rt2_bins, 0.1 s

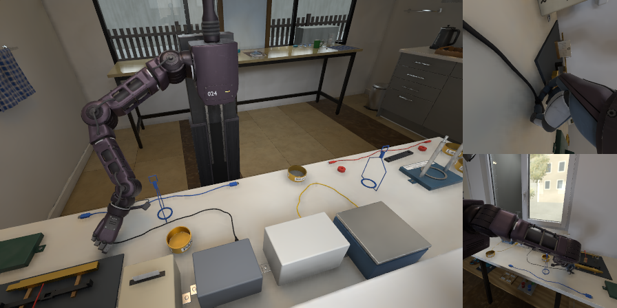R 451 -478 1, -10 -56 -82, 98 -19 1, 2, tips 15 28 90, 17 48 91, 5 36 59, -8 33 53, -18 33 47. Base. Camera 926 -157 616, -79 19 -58, 26 97 -4

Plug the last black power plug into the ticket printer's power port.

0 127 128 129 128 128 128 255 128 128 128 128 128 128 128 128 128 128 128 127 128 128 128 128 128 128
